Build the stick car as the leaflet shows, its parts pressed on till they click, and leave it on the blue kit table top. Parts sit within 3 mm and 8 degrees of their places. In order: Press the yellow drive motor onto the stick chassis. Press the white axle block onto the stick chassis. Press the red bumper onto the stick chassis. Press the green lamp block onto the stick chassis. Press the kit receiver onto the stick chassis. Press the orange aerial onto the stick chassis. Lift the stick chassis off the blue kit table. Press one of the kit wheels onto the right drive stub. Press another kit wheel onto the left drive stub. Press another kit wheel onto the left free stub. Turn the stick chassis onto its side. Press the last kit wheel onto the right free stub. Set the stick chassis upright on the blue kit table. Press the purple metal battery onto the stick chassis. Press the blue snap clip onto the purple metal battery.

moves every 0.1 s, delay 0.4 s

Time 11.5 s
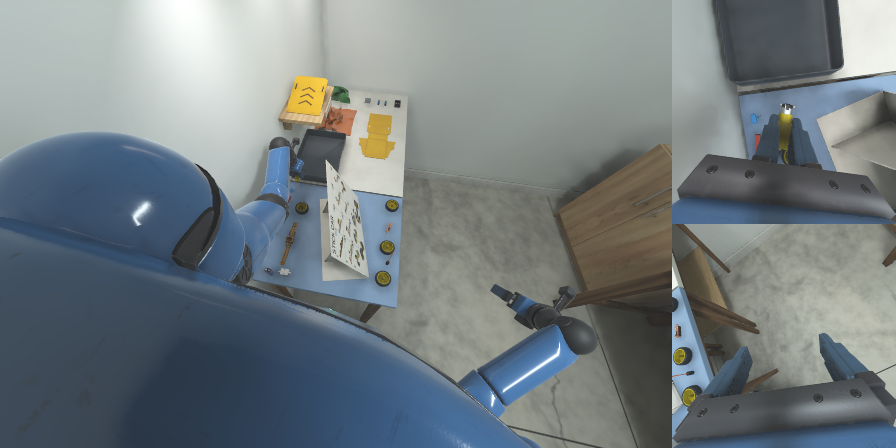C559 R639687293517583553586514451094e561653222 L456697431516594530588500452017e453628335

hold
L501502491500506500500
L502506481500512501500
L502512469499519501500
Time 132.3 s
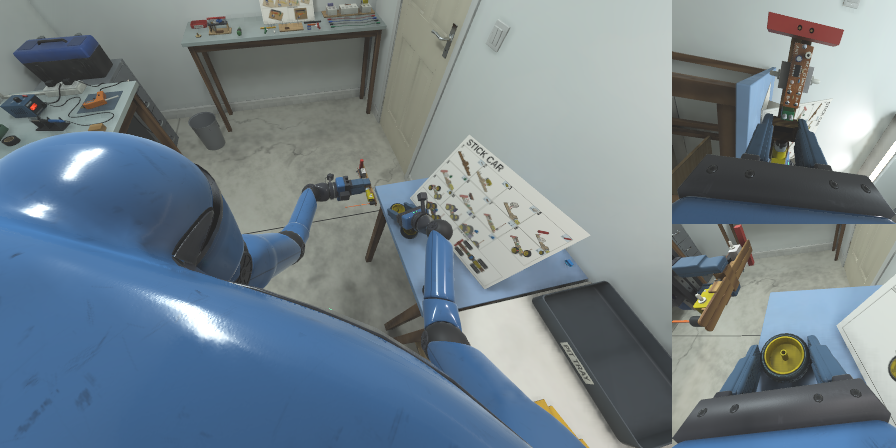C559 R559686378468557575592500540065e560644256 L531675399598500520500400500032e464643314

R500501500500500500517
hold
hold
hold
R500499500
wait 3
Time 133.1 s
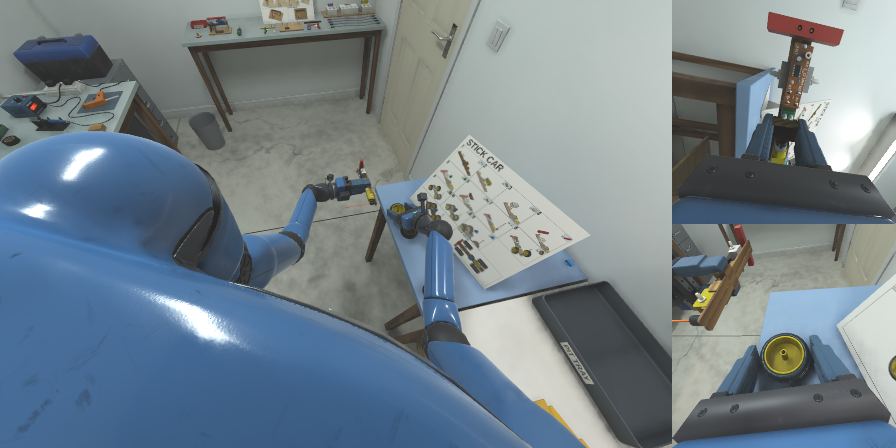C559 R559687378468557575592500540077e560644256 L531675399598500521500400500032e464643314

R501491498
R501483497499500500460
R502481495495499498460
R503481494491497495460
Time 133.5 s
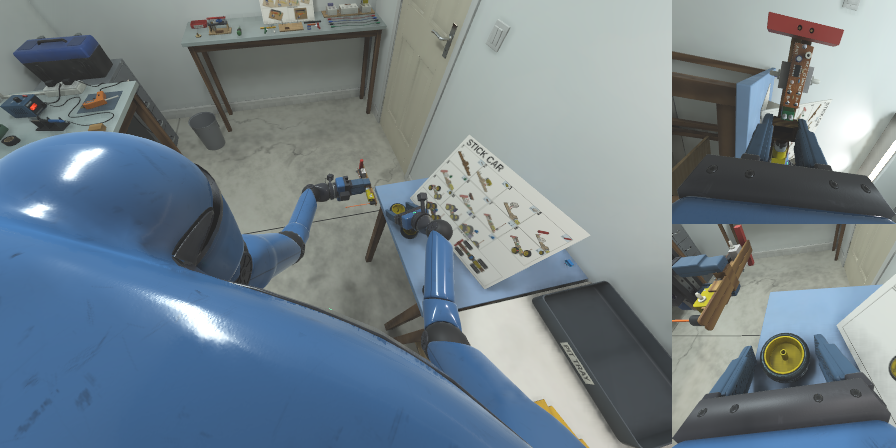C559 R559686378468557575592500540082e560644256 L531675399598500521500400500032e464643314

R503483494487496493500
R503488494485496492500 L501499499
R504490493485497492460 L506500496
R504490493485497492460 L513500492
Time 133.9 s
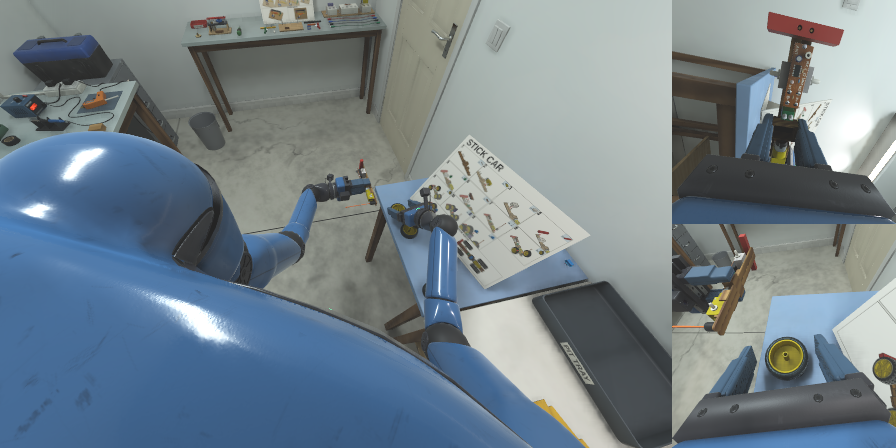C559 R559680376468562572591500541082e560645255 L531675399598500521500400500032e464643314

R504490493485496492460 L521499487
R504490493485496493500 L526499484
R504489493485496493500 L525500484
R504489492485496492500 L521500487
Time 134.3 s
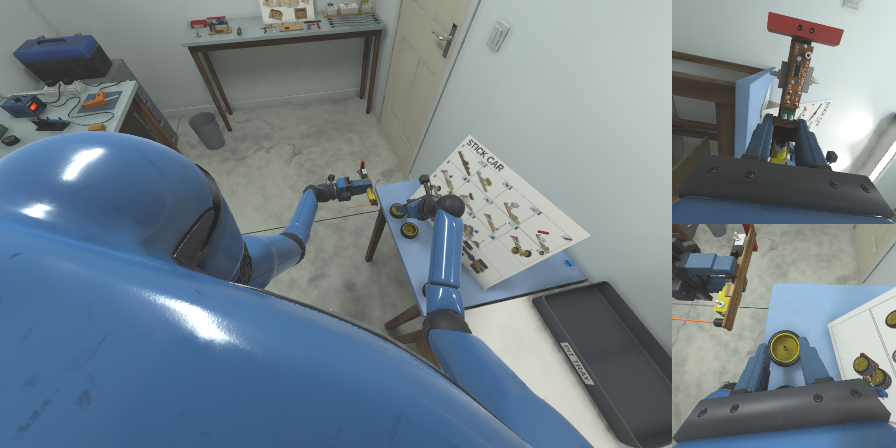C559 R561674372474581553589498546042e561640264 L534675397598500521500400500032e465644312

R504490493487497493500 L514499491
R503492495490498494500 L509499494
R502494496493498496500 L506499496
R501496497495498498500 L503500497
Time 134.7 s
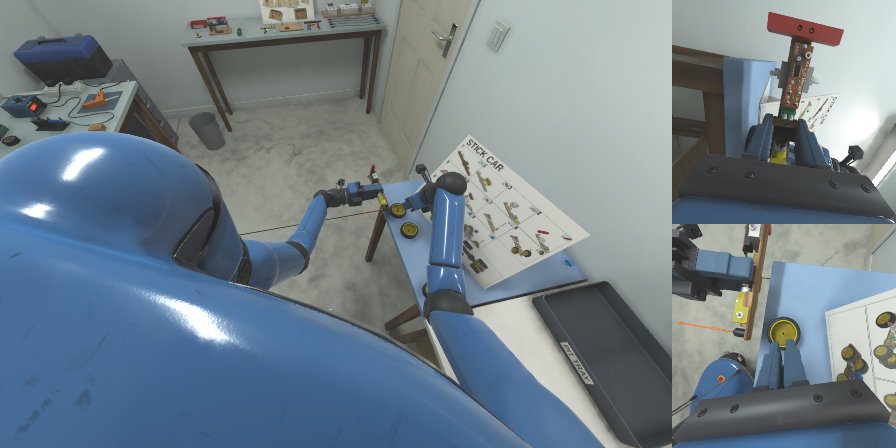C559 R563670370481592534586499551002e561634272 L544675391598500521500400500032e467646308

R501497499497499499500 L501500498
R501499499498500499500 L501499499
R500499499
L500500500501500501500
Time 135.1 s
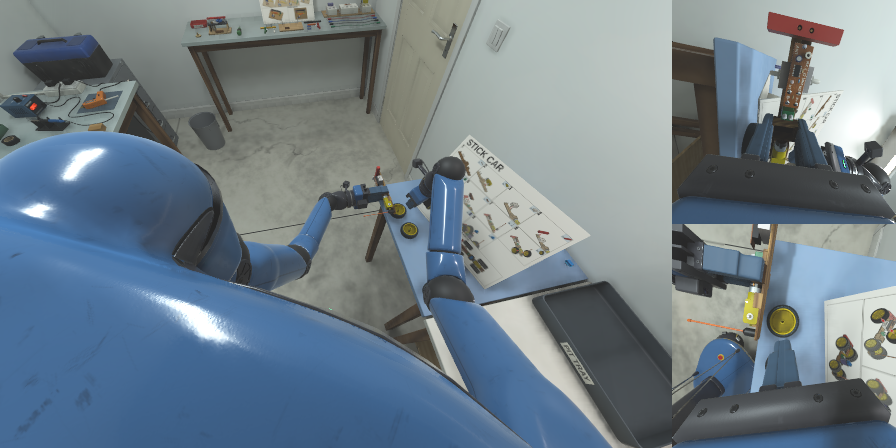C559 R564667368487597520584500555000e561628279 L548675389598500521500400500032e469647305

hold
L500499499500500500500
hold
hold
